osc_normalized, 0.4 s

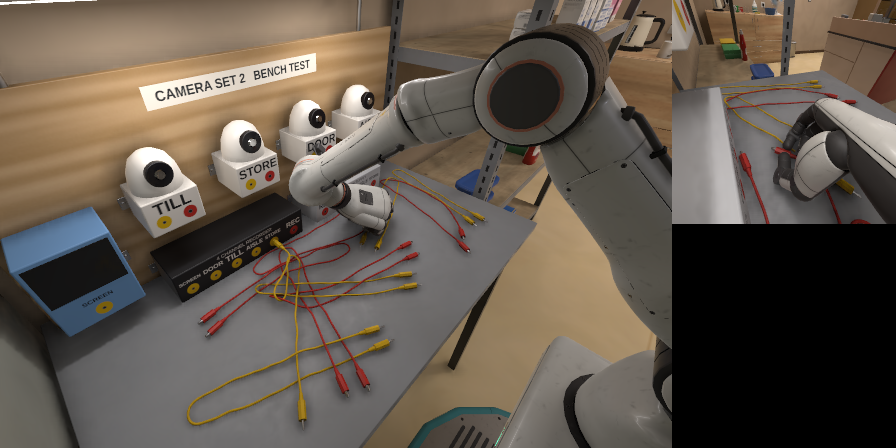R 685 -158 800, 37 -34 -87, -67 -74 1, 0, tips 25 59 154, 25 87 155, 9 62 103, -14 57 91, -31 56 82. Base. Camera 240 401 1344, 55 -55 -63, -71 -71 0

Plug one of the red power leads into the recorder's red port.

[0.002, 0.005, 0.016, 0.005, 0.003, 0.013, 1.00, 0.000, 0.018, -0.009, 0.003, -0.015, -0.007, 0.000, 0.000, -0.015, 0.000, 0.004, -0.016, 0.004, -0.001, -0.011, 0.000, 0.000, 0.000]
